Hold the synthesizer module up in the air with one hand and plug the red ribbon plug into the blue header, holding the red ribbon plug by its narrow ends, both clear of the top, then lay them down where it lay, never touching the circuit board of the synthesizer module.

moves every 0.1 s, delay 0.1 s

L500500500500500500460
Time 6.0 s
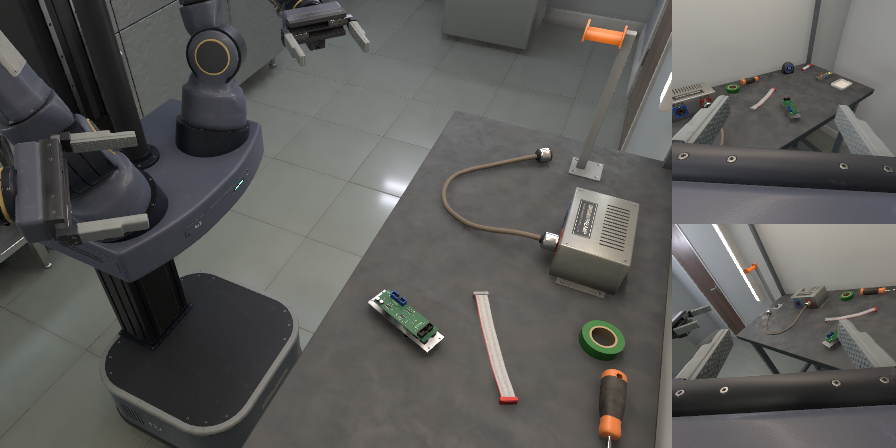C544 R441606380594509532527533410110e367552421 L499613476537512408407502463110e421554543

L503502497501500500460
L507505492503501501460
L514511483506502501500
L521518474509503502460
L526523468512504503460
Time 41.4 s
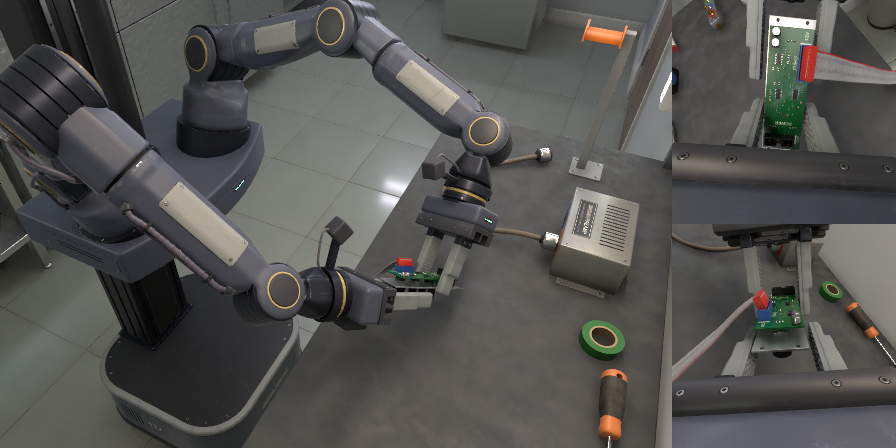C544 R527655376582543537554459427050e425576374 L533657379463566435445541573039e504601475

hold
R499499501500500500479
hold
hold
hold
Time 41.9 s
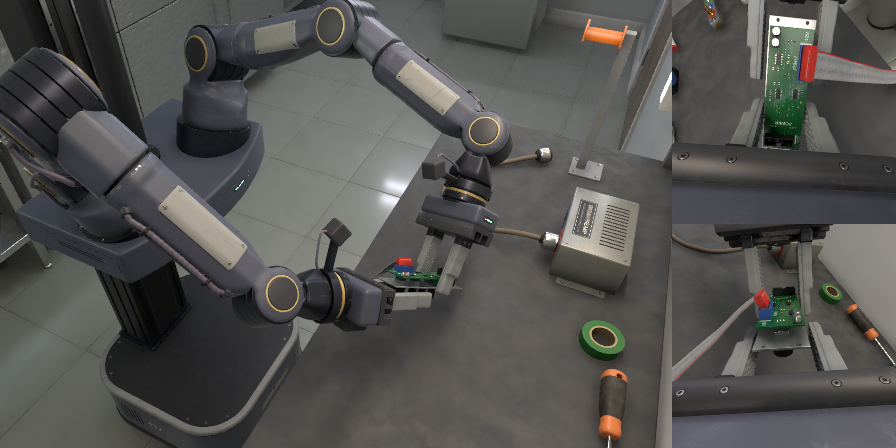C544 R527655376583542537554458427050e425576374 L533657379463566435445541573039e504601475

hold
hold
R500499502
R500498503
R500497504
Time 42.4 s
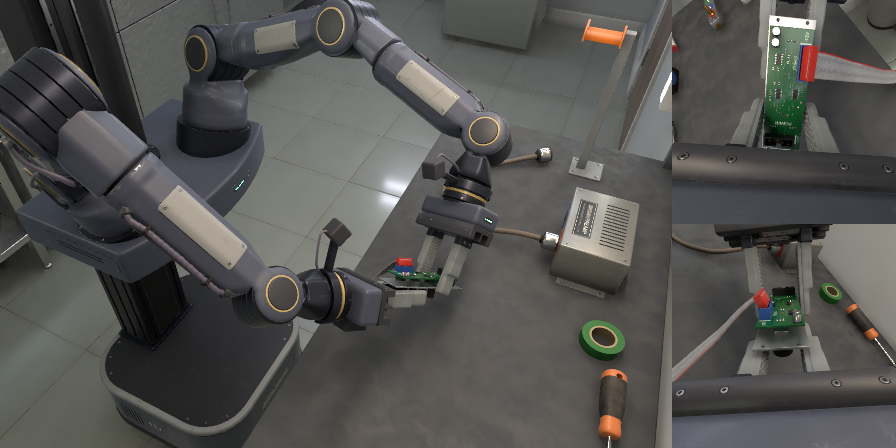C544 R527655376583542537554458427029e425576374 L533657379463566435445541573039e504601475

R500496503
R500497503
hold
hold
R500498502500499500471
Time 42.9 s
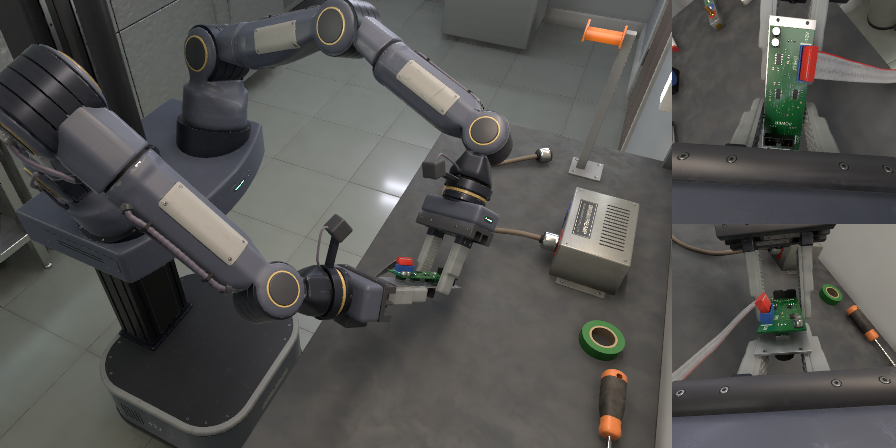C544 R527654376583543537554459427029e424576374 L533657379463566434445542573039e504601475

hold
hold
hold
hold
hold
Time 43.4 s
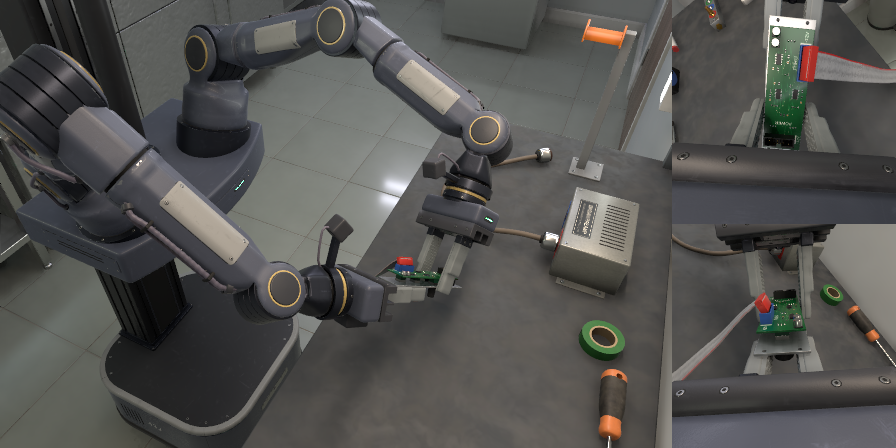C544 R527654377582543537555459427020e425576374 L533657379463566434445542573039e504601475

hold
hold
L499500501500500500515
hold
hold
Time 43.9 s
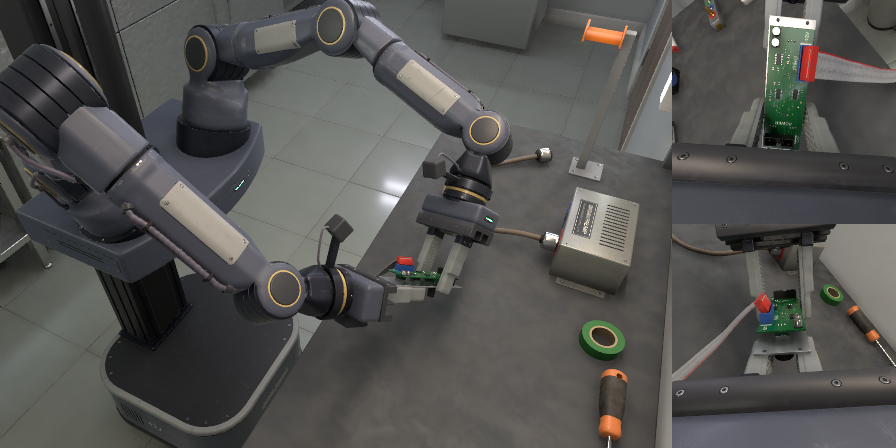C544 R527654377582543537555459427020e425576374 L533657379463566434445542573039e504601476

hold
hold
hold
L500497503
L502494506
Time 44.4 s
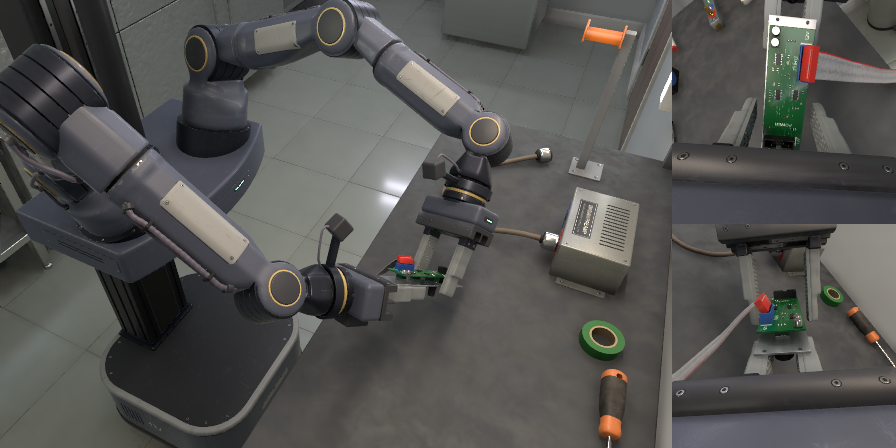C544 R528654377582543538555459427020e425576374 L533657379463566434445541573054e504601475

L505489511500500500481
L507484516500499500500
L507483517501497501500
L504486513502495504500
L501490508504492507500
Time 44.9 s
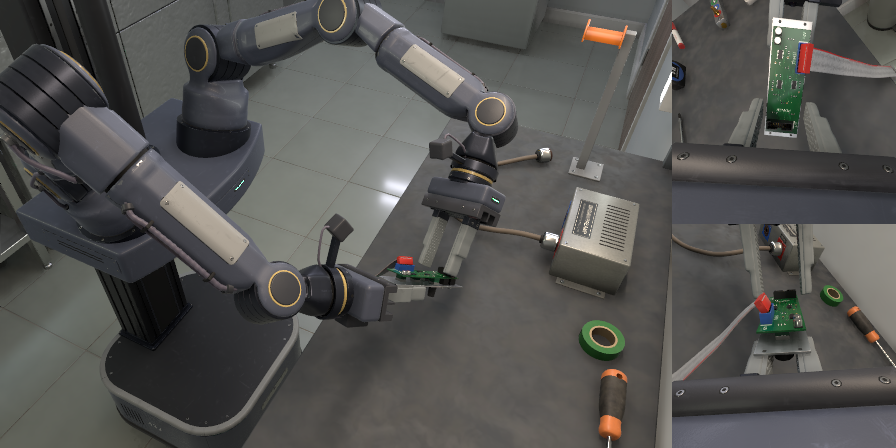C544 R527654377582543538555459427020e425576374 L536651385464566434443541572035e504597480

L498493503506488509500
L495495500506486510500
L493497500506486510500
L494497500506486510500
L494496500506486510500
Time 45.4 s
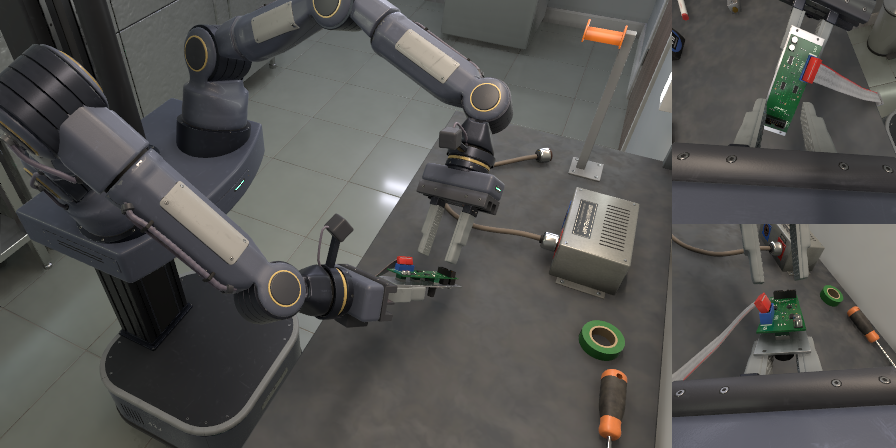C544 R527654377582543538555459427020e425576374 L535648386467567433424524561035e502591482

L494496500506486510500
L495497500507486510500
L494497500507486511500
L495496500506486510500
L494497500506486510500
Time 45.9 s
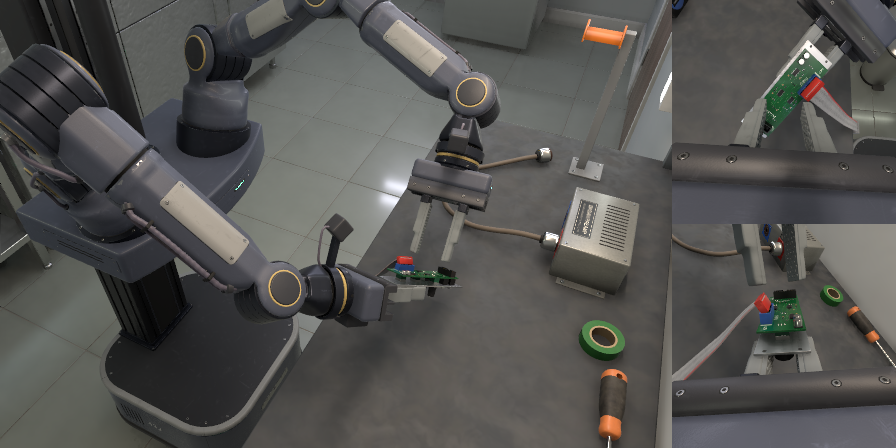C544 R527654377582543538555459427020e425576374 L532647385472569433408501540035e498586481

L494497500506486510500
L494497500507486510500
L495496500507486510500
L494496500506486510500
L494497500506486510500
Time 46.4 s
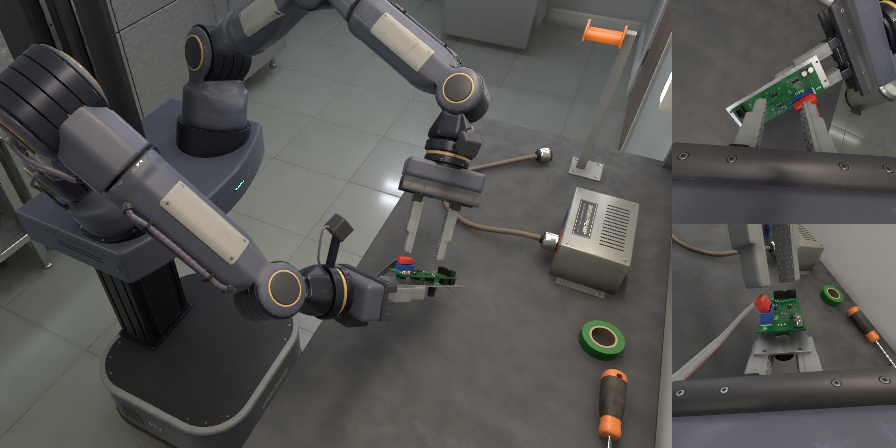C544 R527654377582543538555459427020e425576374 L530645385476572435403480514035e493582479

L494497501506486510500
L494497501506486510500
L494497501507486510500
L494497500507486511500
L495498500506487510500
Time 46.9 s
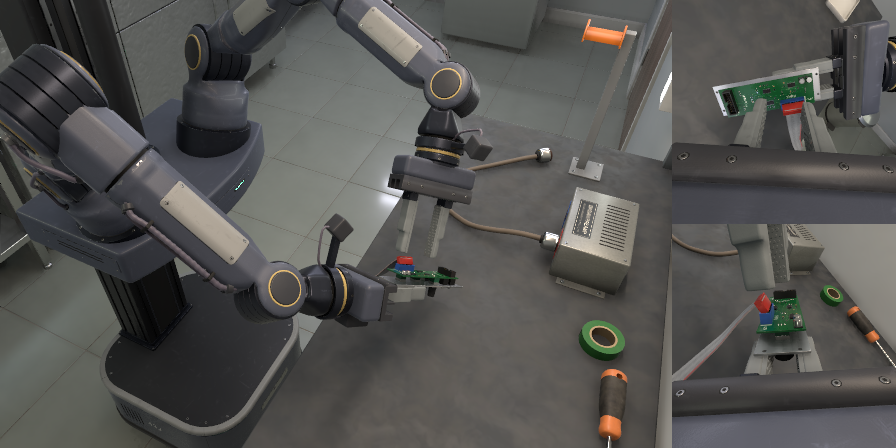C544 R527654377582543538555459427020e425576374 L527644384479575437409462485035e489578477

L495499499505489508500
L496500499503492505500
L496501499
L498501500501499501500
hold
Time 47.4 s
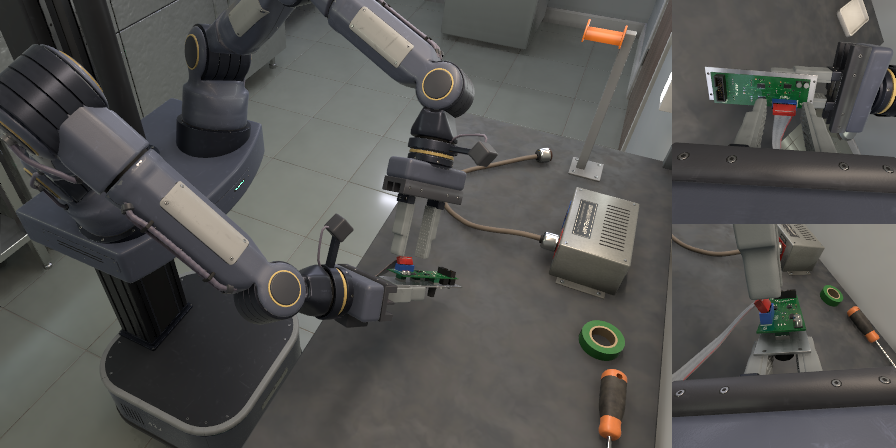C544 R527654377582543538555459427020e425576374 L525644383480577440418452467035e486578475

L500499501500500500500
hold
hold
hold
L499500501497498499500
L499500501494496497500
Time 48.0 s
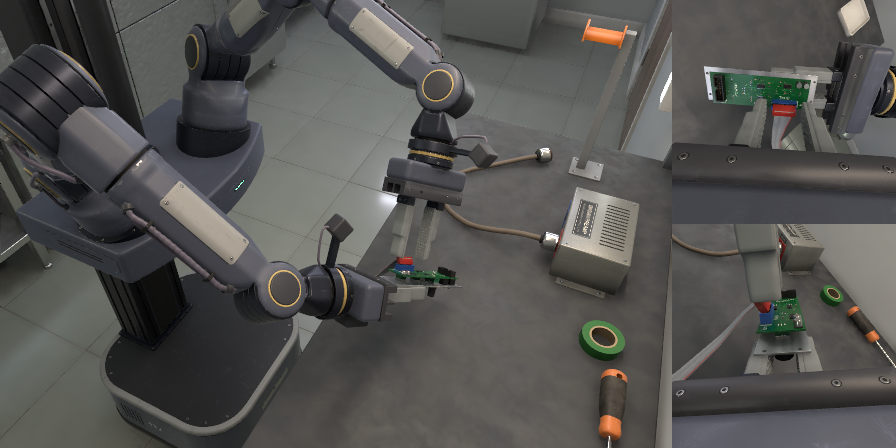C544 R527654377582543538555459427020e425576374 L525644383480577440419452466035e486578475

L498500503491495496500
L498499503488494495500
L498500503487492494500
L498500502488492494500
L498500503487492494500
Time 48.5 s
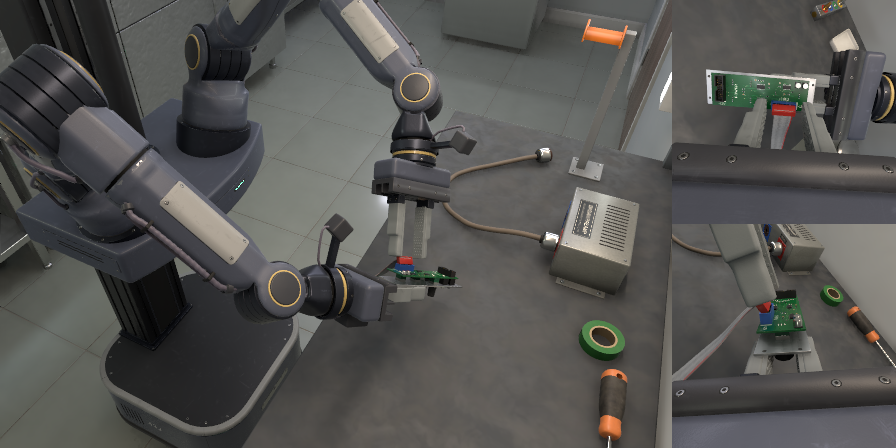C544 R527654377582543538555459427020e425576374 L524645384494565424419453466035e485572483

L498500503487493494500
L499500502490494495500
L499500501492495497500
L499500500496497498500
L500501499
